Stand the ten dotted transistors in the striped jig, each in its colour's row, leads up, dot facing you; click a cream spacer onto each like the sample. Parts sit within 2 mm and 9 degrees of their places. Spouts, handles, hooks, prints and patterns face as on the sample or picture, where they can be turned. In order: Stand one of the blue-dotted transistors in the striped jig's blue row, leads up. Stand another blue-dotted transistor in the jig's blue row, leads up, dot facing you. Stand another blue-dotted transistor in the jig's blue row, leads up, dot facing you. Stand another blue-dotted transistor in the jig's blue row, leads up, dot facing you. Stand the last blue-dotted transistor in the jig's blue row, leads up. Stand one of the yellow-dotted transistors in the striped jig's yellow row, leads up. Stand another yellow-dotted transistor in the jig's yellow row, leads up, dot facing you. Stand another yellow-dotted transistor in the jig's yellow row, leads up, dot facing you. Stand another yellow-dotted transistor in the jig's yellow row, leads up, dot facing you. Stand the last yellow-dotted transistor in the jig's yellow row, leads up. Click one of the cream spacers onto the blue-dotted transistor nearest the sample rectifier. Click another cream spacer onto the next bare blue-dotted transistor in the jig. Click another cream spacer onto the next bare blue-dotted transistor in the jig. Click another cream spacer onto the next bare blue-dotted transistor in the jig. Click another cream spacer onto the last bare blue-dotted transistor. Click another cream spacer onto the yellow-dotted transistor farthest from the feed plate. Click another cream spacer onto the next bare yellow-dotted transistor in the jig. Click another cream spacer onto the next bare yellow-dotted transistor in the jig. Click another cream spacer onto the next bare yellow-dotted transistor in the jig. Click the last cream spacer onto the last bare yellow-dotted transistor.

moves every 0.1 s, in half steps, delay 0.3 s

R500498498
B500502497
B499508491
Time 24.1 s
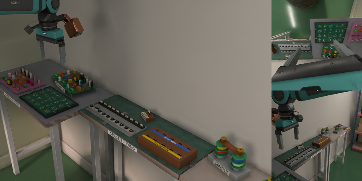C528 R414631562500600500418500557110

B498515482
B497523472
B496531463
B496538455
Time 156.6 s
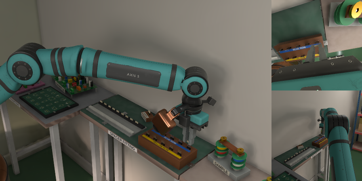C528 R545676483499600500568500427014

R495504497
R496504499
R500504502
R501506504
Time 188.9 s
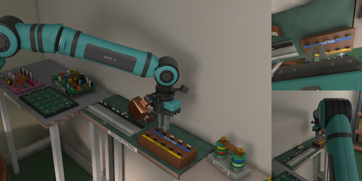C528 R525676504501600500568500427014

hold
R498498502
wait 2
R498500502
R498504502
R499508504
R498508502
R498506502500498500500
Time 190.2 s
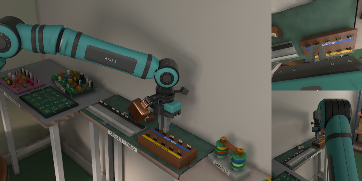C528 R525678505501600500568500427014

R502510502
R503514504
R503518504
R500524502
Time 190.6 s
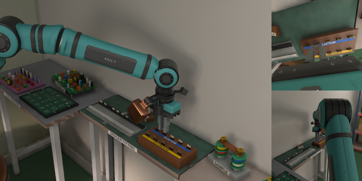C528 R525678505501600501569500427014

R500530500
R500498500500500500500
hold
hold
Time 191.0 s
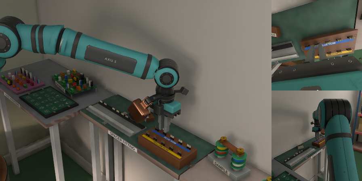C528 R525678505501600501569500427014

hold
hold
hold
R496500499498502502500
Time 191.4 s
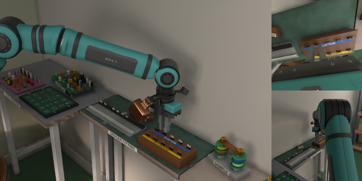C528 R526678505501600501569500427014

R495500497
R495500495
R495502495
R493502495
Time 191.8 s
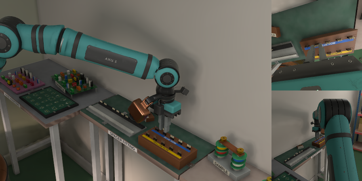C528 R526678505501600500568500427014

hold
R495498497
R495500497
hold
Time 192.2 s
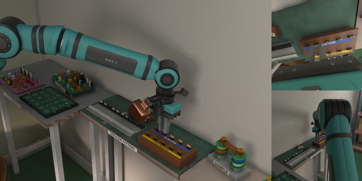C528 R525679505500600500568500427014

hold
R496500499
R498502500
R500506502
R501510504
R503514504
R500518502
R500518500
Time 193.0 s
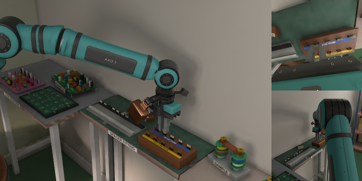C528 R525679505500600500568500427014

R498510500
hold
hold
R498502500498500502500
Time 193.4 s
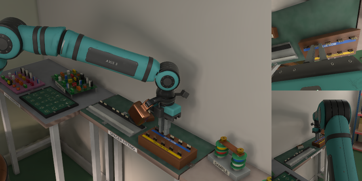C528 R526681505500600500568500427014

R498494500497500505500
R498496500497500505500
R498500500
R496502499
hold
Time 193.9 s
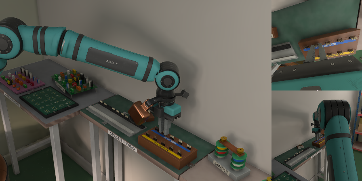C528 R526681505499600499568500427014

hold
hold
R498498500500500500500
hold
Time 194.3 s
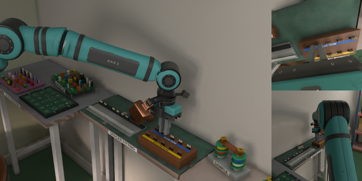C528 R526681505498600498568500427014

hold
hold
hold
hold
hold
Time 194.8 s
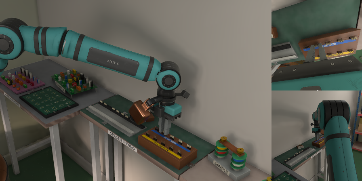C528 R526681505498600499568500427014

hold
R498496500500500500510
R498496500500500500508
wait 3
R498488500
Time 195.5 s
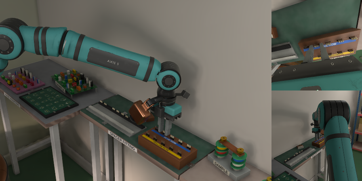C528 R526681505498600499568500427022

R496476501498500500500
R491452506
R481440518
R459446544
R437466568
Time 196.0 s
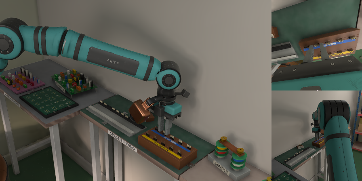C528 R525680505498600498568500427022

R422484586
R415492593502500500500
R414496595
R414496595
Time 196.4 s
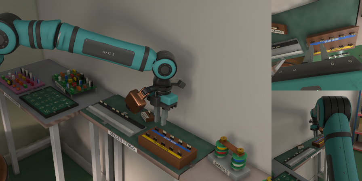C528 R521672510498600498568500427022

R412498596
R412500596
R411502594
R413504593502500500500
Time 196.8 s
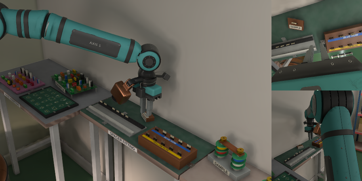C528 R507672525498600498568500427022

R413506593
R414508595
R411512594
R411514594
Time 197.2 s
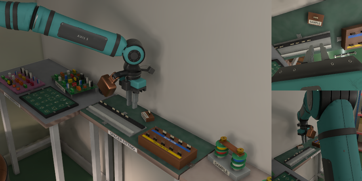C528 R494672541499600498568500427022

R413518593
R417524589502500500500
R427530579
R439532564
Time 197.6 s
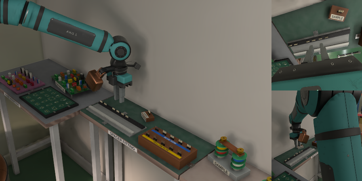C528 R480674556499600499568500427022

R457530544
R472524525
R486514513
hold
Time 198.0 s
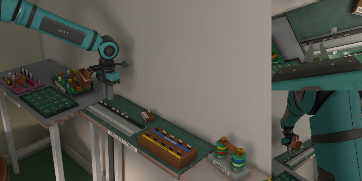C528 R468679569499600499568500426022

hold
hold
hold
hold
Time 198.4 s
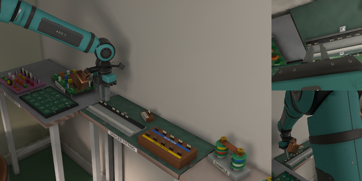C528 R465683573499600499568500427022

hold
R499496496
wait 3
R498500498
R497510496502500498500
R495524497501498496500
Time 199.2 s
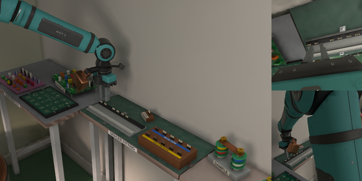C528 R465683572499600499568500427022

R495530497
R498530498
R498522498500500500500
R500516498
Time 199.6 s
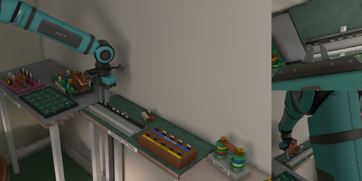C528 R465685572500600500568500427022

hold
hold
hold
R498498498500500500486
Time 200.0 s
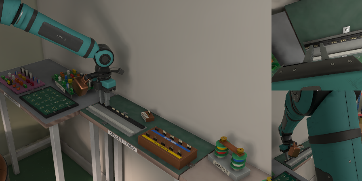C528 R464689572500600500568500427022

hold
hold
hold
hold
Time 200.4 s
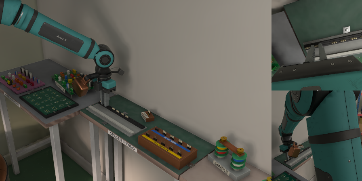C528 R465689572500600500568500427014

hold
R498486498
R501474496
R513458481
R528448464
R547446445
R562450430
R570458418
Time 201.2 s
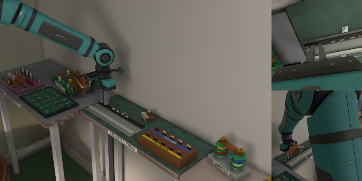C528 R465686571500600500568500427014

R575466413
R577472411
R579476408
R579480408
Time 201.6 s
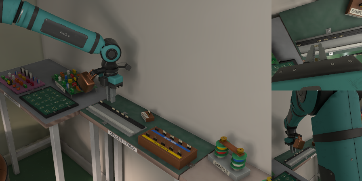C528 R474679562500600500568500427014

R579484408
R579486408
R579490408
R579492408500500498500
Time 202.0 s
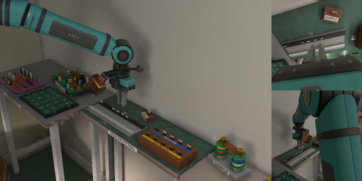C528 R487675547500600500568500427014

R579494408
R579494408
R579496408
R570502418
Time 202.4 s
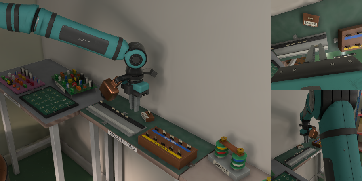C528 R500674533500600500568500427014

R560508428
R543512447
R528512464
R515508481
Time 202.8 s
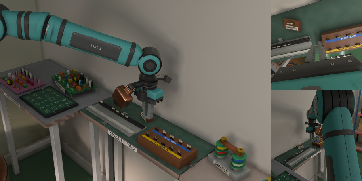C528 R512673519500600500568500427014

hold
hold
hold
hold
